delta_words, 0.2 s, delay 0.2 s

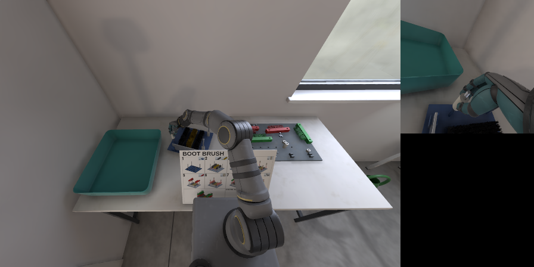R -170 638 536, -23 95 -20, -65 0 76, 13, tips 12 25 105, 21 51 106, 5 51 105. Base. Head 0 50. Camera 749, 0 77 64, 100 0 0

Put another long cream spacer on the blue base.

R down 60 tipnear 6 tipleft 7 close 13t501507498i499494498m500499501 B500500500
